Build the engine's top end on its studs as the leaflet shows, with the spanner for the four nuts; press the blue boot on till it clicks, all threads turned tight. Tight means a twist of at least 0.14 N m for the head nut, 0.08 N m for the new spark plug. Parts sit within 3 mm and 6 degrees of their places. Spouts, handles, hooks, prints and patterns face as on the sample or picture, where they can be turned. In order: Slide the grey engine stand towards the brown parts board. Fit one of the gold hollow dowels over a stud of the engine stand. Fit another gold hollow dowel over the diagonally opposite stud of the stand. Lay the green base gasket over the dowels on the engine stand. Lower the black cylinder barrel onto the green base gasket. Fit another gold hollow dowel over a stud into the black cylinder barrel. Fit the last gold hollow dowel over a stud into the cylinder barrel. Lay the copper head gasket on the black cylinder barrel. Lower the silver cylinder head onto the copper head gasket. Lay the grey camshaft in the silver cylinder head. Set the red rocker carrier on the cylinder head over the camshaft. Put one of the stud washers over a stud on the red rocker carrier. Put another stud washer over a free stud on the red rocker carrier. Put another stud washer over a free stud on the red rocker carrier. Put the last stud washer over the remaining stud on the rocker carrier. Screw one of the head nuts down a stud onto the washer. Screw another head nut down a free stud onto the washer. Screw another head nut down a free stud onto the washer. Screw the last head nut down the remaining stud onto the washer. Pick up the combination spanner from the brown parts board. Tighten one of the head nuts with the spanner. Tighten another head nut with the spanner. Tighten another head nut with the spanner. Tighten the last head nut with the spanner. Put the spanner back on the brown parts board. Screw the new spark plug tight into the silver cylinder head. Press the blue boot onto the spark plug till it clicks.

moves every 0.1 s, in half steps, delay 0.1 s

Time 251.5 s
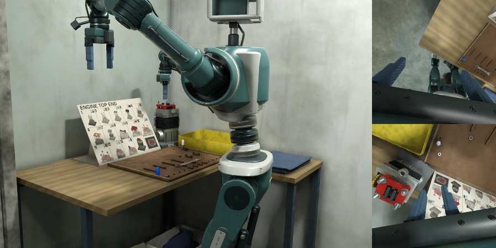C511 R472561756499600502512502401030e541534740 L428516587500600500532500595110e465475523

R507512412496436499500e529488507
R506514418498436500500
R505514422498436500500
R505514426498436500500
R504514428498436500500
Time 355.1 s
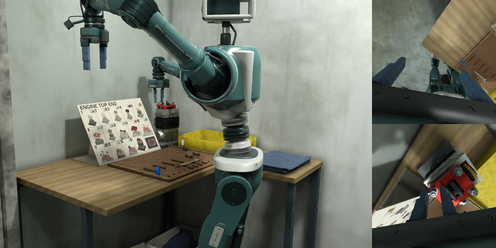C511 R461570791500600501589500546024e520532746 L425516582500600500521500598110e469474522

R498500500500390498500e500498500
R498500500500390498500
R500500498500388498500
R500500500500388500500
R500500500498388500500
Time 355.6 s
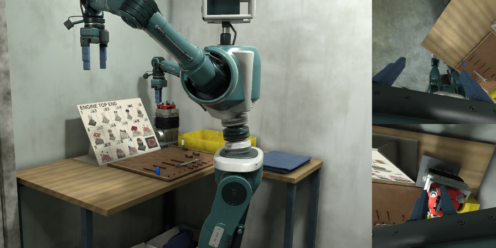C511 R461570791499600502506498600024e521531747 L425516582500600500521500598110e469474522

R500500500498390498500
R500500500500390498500
R500498500500390498500
R500498500498390498500
R500500500498388498500
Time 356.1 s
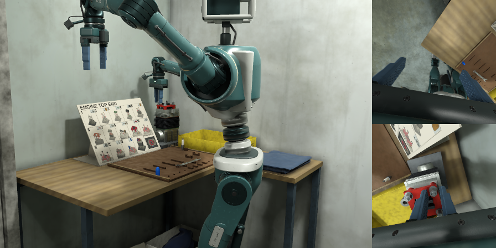C511 R461570791499600502424499565024e521530747 L425516582500600500521500598110e469474522

R498502500500392500500
R500500500500408500500
R500500500500428500500
R500500500500458500500
hold
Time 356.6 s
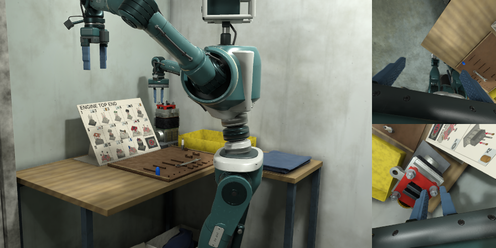C511 R460570791499600501402499483024e522529747 L425516582500600500521500598110e469474522

hold
hold
R500500500500506500476
R500500500500518500500
R500500500500554500500
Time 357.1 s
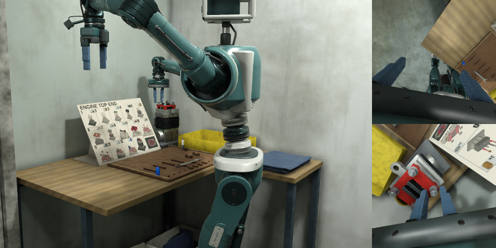C511 R460570791499600501403499478022e522528747 L425516582500600500521500598110e469474522

R500500500500590500500
R500500500500608502500e494510499
R498500500500610502500
R498500500500610502500
R498500500502610502500
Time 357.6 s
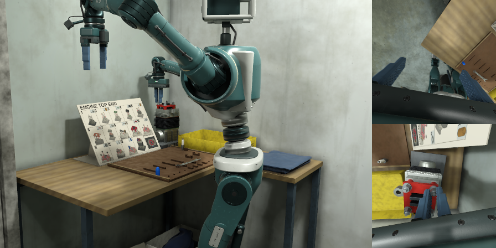C511 R461570791500600501415499552012e521530747 L425516582500600500521500598110e469475522

R498500500502610502500
R498500500502610502500
R498500502502610502500
R498500502502610502500
R498500502504610503500
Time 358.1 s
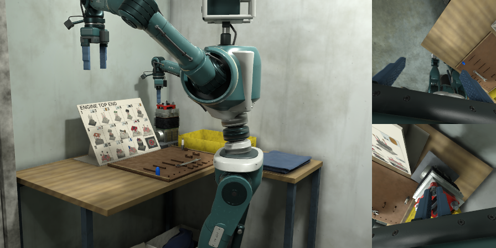C511 R461570791500600500510500599012e520531746 L426516582500600500521500598110e469474522

R498500502504610503500
R498500502502610502500
R498500502502612502500e492512497
R497500504504612503500
R497500504504610503500
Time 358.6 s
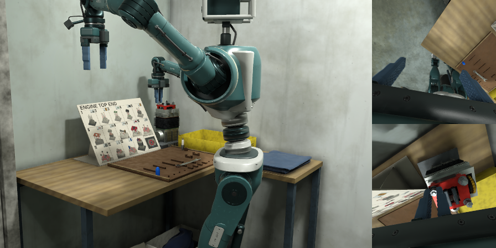C511 R461570791500600500586500552012e519533746 L426516582500600500521500598110e469474522

R497500504502610502500
R497500504502610502500
R499500504502610502500
R499500504502610502500
R499500504502612502500
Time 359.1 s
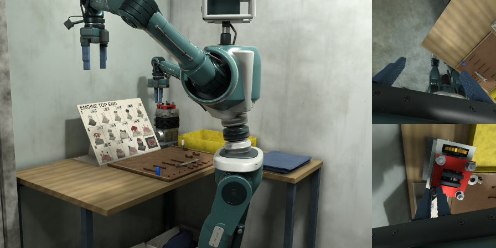C511 R461570791500600501584501445012e518535745 L425516581500600500521500598110e469474522

R499500504502612502500
R500500502502610502500
R500500502502608502500
R500498502502592500500e491512492
R500498502502572500500
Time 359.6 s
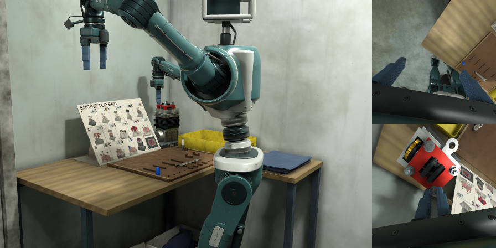C511 R460570791500600501499501400012e516537744 L425516582500600500521500598110e469474522

R500498502502540500500
R500498502502514500500
hold
hold
R500498502502494500512
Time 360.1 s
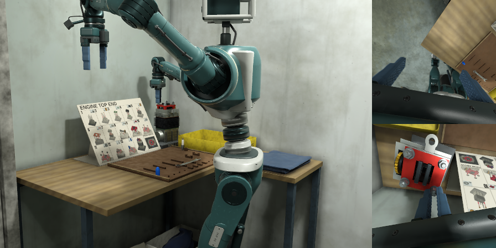C511 R460570791500600501473501404012e516537744 L425516582500600500521500598110e469474522

R500498502502480500500
R500500500500444500500
R500502498500410498500
R500500500500394498500
R500500500500390498500
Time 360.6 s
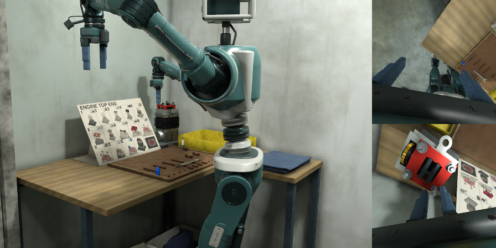C511 R460570791500600502521502402024e517536745 L425516582500600500521500598110e469474522

R500500500498388498500
R500500500498388500500
R500498500500390500500
R500498500500390498500
R500500500500390498500
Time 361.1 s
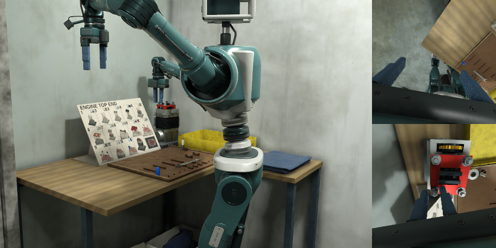C511 R460570791499600502595501468024e519534746 L425516582500600500521500598110e469474522

R500500500500388500500
R500500500500388500500
R500500500500390498500
R500500500500390498500
R500500500500388498500
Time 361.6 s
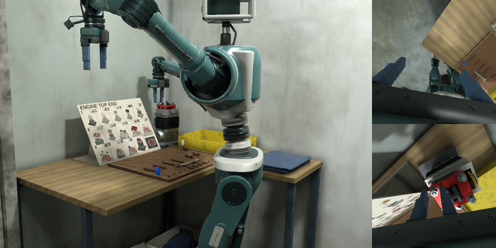C511 R460570791499600502577500564024e520532747 L425516582500600500521500598110e469474522

R500500500500388498500
R500500500498390498500
R500500500498390498500e498500498
R500500500500390500500
R500500500500390500500
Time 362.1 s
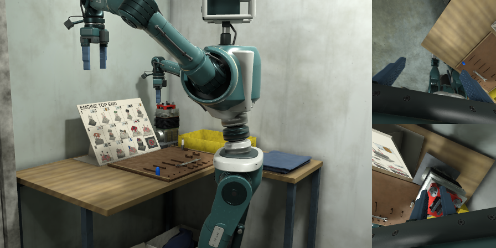C511 R460570791499600501484499599024e521531747 L425516582500600500521500598110e469474522

R500498500500388498500
R500500500500388498500
R500500500498390498500
R500500498498390498500
R500500498500392498500
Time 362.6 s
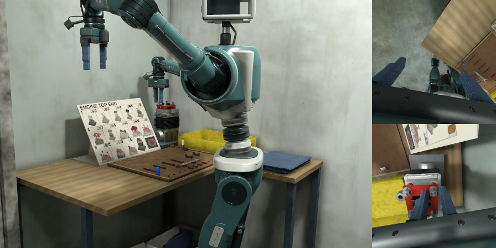C511 R460570791499600501407499538024e521529747 L425516582500600500521500598110e469474522

R500500500500408500500
R500500500500428500500
R500500500500458500500
hold
hold
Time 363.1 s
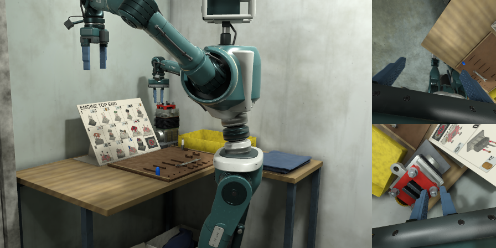C511 R460570791499600501403499475024e522529747 L425516582500600500521500598110e469474522

hold
R500500500500506500476
R500500500500518500500
R500500500500554500500
R500500500500590500500
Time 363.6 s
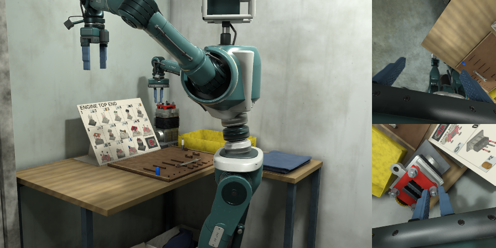C511 R461570791499600501401500485013e521529747 L425516582500600500521500598110e469474522

R498500500500608502500
R498500500500610502500
R500500500500610502500
R500500500502612502500e498510500
R500500500502612502500
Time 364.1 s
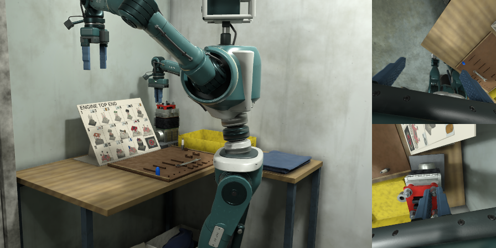C511 R460570791499600501433499574012e521530747 L425516582500600500521500598110e469474522

R500500500502610502500
R500500500500610502500
R500500500500612502500
R500500500502612502500
R500500500502610502500
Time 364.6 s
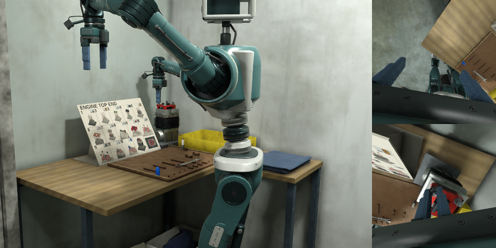C511 R460570791499600501530499595012e520532747 L425516582500600500521500598110e469474522

R498500500500610502500
R498500500500610502500
R498500498500610502500
R498500498500610502500e492512497
R498500498500612502500
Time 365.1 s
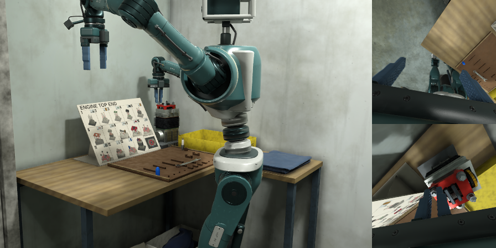C511 R461570791499600501594500534012e520532746 L425516582500600500521500598110e469474522

R498500500502612502500
R498498500502610502500
R498498500501610504500
R498498500501610504500
R498498500499612504500
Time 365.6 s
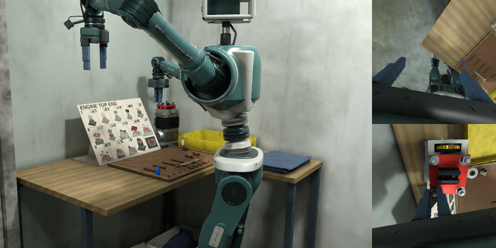C511 R461570791500600502571501430012e518535745 L425516582500600500521500598110e469474522

R498498500500610502500
R498498500502608502500
R498498500502594502500
R496498499502572502500e491510494
R496498499502540502500
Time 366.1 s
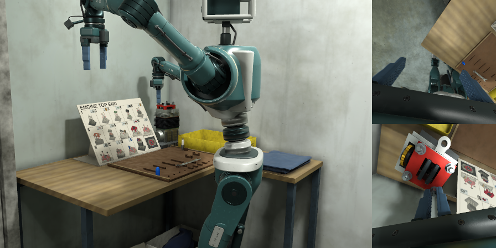C511 R461570791500600501485501401012e516537744 L425516582500600500521500598110e469474522

hold
hold
R498498500500494502512
R498498500500482502500
R498498500500444500500
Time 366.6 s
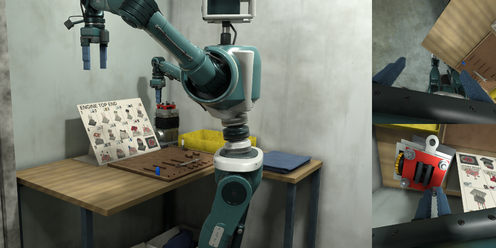C511 R461570791500600501475501403015e516537744 L426516582500600500521500598110e469474522

R500500502500408498500
R502500502500392498500
R502500502500390500500
R500500500500390500500
R500500500500390498500
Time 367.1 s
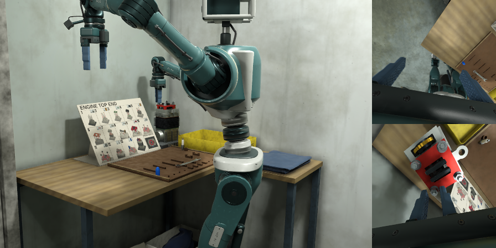C511 R460570791499600501550501414024e518535745 L425516582500600500521500598110e469474522

R500500500500390498500
R500500500500390498500
R500500500500388500500
R500500500500388500500
R500500500500390498500
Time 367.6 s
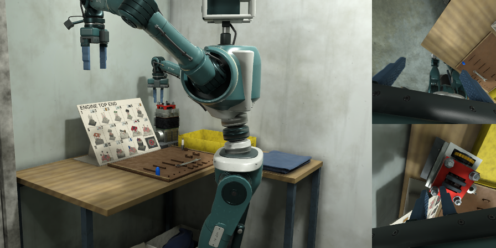C511 R460570791499600501600501509024e520533746 L425516582500600500521500598110e469474522

R500500500500390498500
R500500500498388498500e498500498
R500500500500388498500
R500500500500390498500
R500498500500390500500
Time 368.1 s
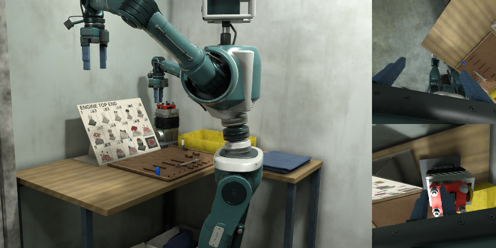C511 R460570791499600502544499590024e520532746 L425516582500600500521500598110e469474522

R500500500498390500500
R500500500500390498500
R500500500500388498500
R500500500500388498500
R502500500500390498500
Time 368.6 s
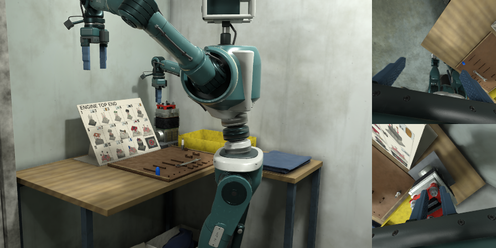C511 R460570791499600501446499584024e521530747 L425516582500600500521500598110e469474522

R500500500500390500500
R500500500498388500500
R500500500498392498500
R500500500500408498500
R498500500500428498500
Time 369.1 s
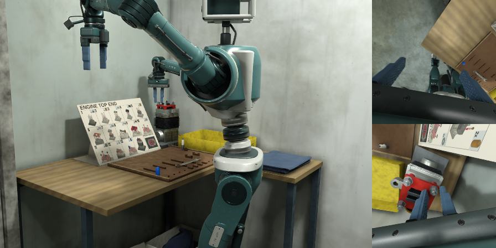C511 R461570791499600501400499508024e521529747 L425516582500600500521500598110e469474522

R500498500500460500500
R500500500500486500500
hold
hold
R500500500500506500476
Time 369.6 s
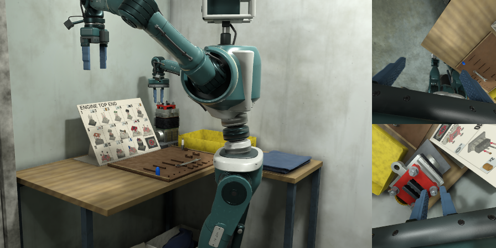C511 R460570791500600501403500474024e521528747 L425516582500600500521500598110e469474522

R500500500500518500500
R500500500500554500500
R498500500500590502500
R498500500500608502500
R498500500502610502500
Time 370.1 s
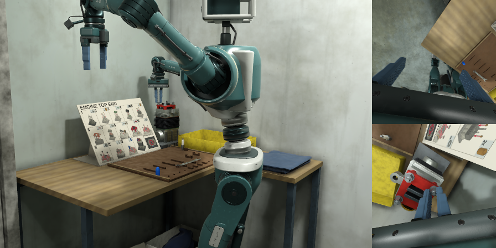C511 R461570791500600501402499522012e521529747 L425516582500600500521500598110e469474522

R498500500502610502500
R498500500502612502500e498512498
R498500500502612502500
R498500500502610502500
R498500500501610504500
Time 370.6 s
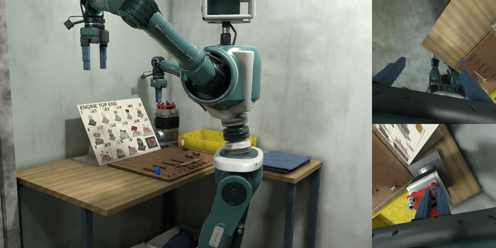C511 R461570791500600501459499591012e520531747 L425516582500600500521500598110e469474522

R498500500501610504500
R498500500502612502500
R498500500502612502500
R498500500502610502500
R498500500500610502500
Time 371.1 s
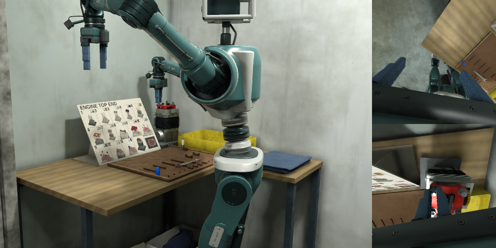C511 R461570791499600501557499582012e520532747 L425516582500600500521500598110e469474522

R498500500500610502500
R498500500502612502500
R498500500502612502500e495514495
R498500500502610502500
R498500502500610502500
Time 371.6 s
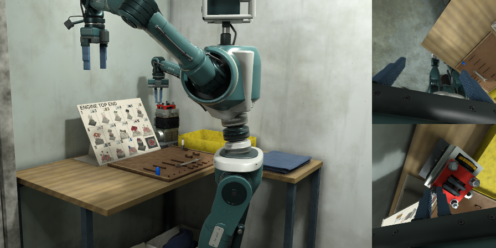C511 R461570791500600502600500493012e519534746 L426516582500600500521500598110e469474522

R498498502499612504500
R498498500501612504500
R498498500502610502500
R498498500502610502500
R500498500502608502500
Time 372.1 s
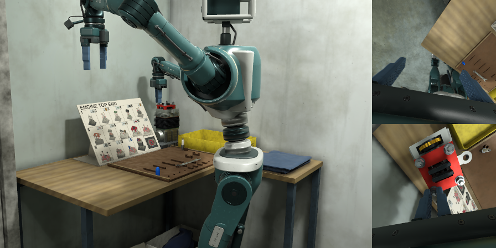C511 R461570791500600501546501411012e518536745 L425516582500600500521500598110e469474522

R498498500502592502500
R498498500500572502500
R498498500500542502500
hold
hold
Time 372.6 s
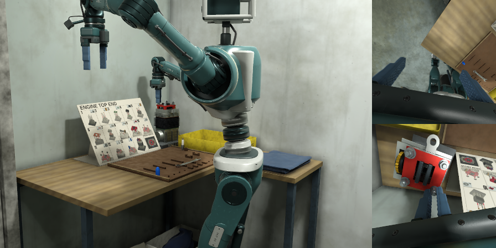C511 R461570791500600501474501403012e516537744 L425516582500600500521500598110e469474522

hold
R498498500502494500512
R498498500502482500500
R500500500500448500500
R502500502498414500500
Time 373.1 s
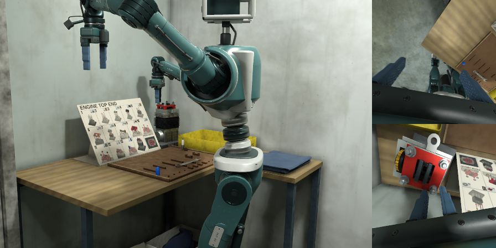C511 R460570791500600502491502400024e517536744 L425516581500600500521500598110e469474522

R502500502498398500500
R502500500500394498500e504498503
R500500498500394498500
R500500500500396498500
R500500502500396500500
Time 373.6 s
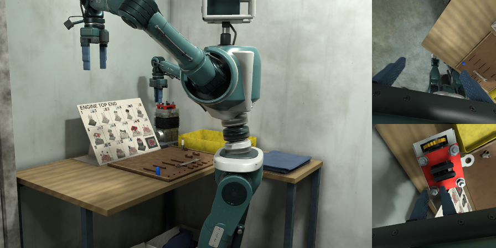C511 R460570791500600501577501436024e518535745 L425516582500600500521500598110e469475522

R500500500500394500500
R500500500500394498500
R500500500500396498500
R500500500500396498500
R500500500500394500500
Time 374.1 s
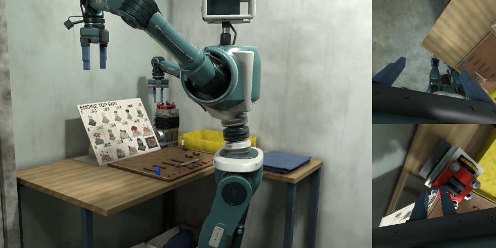C511 R460570791500600502596500527024e520533746 L425516582500600500521500598110e469474522

R500500500498394500500
R500500500498396498500
R500500500500396498500
R500500500500396500500
R500500500500394500500
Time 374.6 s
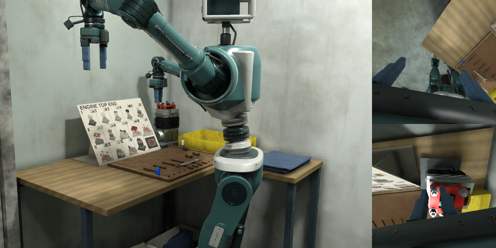C511 R460570791499600501541499591024e520531747 L425516582500600500521500598110e469474522

R500500500500394498500
R500500500500394498500
R500500500500398498500
R500498500500412500500
R500498500498432500500
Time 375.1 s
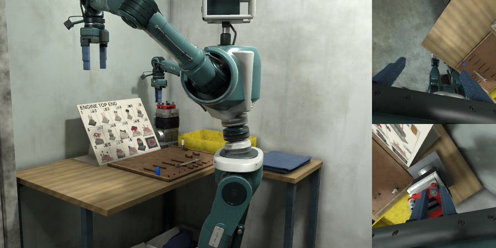C511 R460570791499600501443498582024e521530747 L425516582500600500521500598110e469474522

R500500500498462500500
R500502500500486500500
hold
R500500500
R500500500500502500476
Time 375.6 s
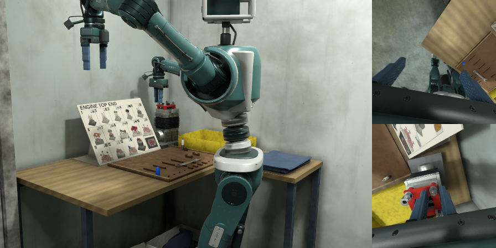C511 R460570791499600501429498571024e521529747 L425516582500600500521500598110e469474522

R500500500500506500500
R500500500500518500500
R500500500500550500500
R498500500500584500500e495510495
R498500500500600502500
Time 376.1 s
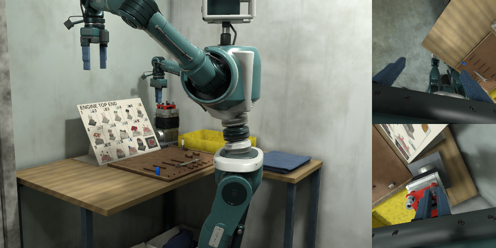C511 R461570791499600501451499587012e521530747 L425516582500600500521500598110e469474522

R498500500500602502500
R498500500502602502500
R498500500502602502500
R498500500500602502500
R498500500500602502500
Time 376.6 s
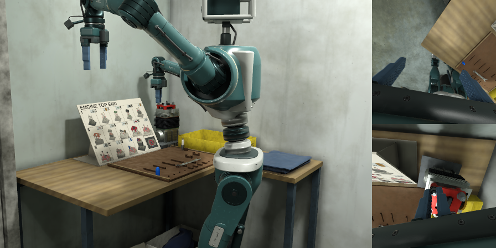C511 R461570791499600501550499586012e520532746 L426516582500600500521500598110e469474522

R498500500500602502500
R498500500500602502500
R498500500502602502500
R498500500502602502500
R498500500500600502500e495510495
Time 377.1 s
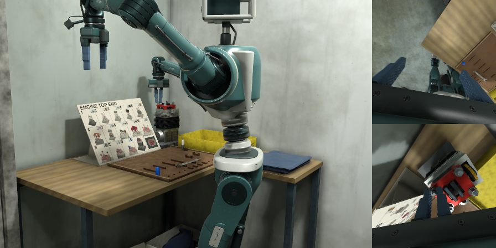C511 R461570791499600501598500519012e520533746 L426516582500600500521500598110e469474522

R498500500500602502500
R498498500502602502500
R498498500502602502500
R498498500501602504500
R498498500501602504500
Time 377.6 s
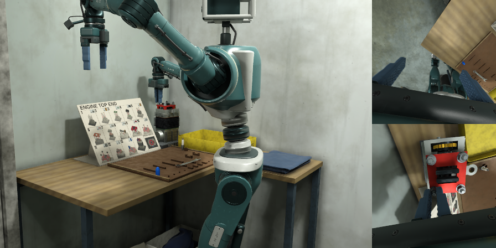C511 R461570791500600501573501432012e518534745 L425516582500600500521500598110e469474522

R498498500502602502500
R498498500500600502500
R498498500500586502500
R498498500502566502500e492510497
R498498500502538502500
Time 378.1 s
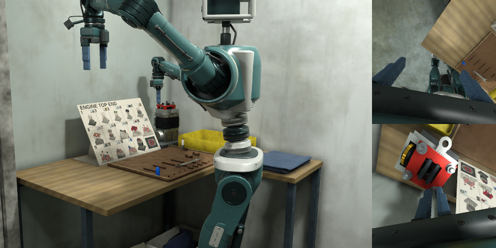C511 R461570791500600501496501400012e517536745 L425516582500600500521500598110e469474522

hold
hold
hold
R498498500500500500518
hold
R500498500
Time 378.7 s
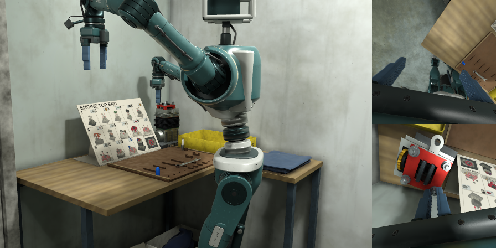C511 R461570791500600501484501401016e516537744 L426516582500600500521500598110e469474522

R502496500
R502482500
R503470496
R509466471500494500500
R516472444500484500500
